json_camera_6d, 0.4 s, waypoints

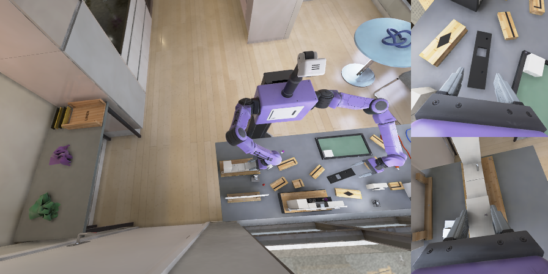R 330 208 1244, -51 36 78, -7 -92 39, 49. L 1050 234 1179, -48 50 72, -31 -87 39, 69. Base. Camera 1347, -9 -38 -92
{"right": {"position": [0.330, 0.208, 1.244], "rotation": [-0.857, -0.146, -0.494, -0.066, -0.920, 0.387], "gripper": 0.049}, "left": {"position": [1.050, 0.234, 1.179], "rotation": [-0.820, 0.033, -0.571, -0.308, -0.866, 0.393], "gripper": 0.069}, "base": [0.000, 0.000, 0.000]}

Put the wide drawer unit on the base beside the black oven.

{"right": {"position": [0.331, 0.212, 1.254], "rotation": [-0.857, -0.147, -0.493, -0.065, -0.920, 0.387], "gripper": 0.039}, "left": {"position": [1.050, 0.233, 1.179], "rotation": [-0.820, 0.033, -0.571, -0.308, -0.866, 0.393], "gripper": 0.069}, "base": [0.000, 0.000, 0.000]}
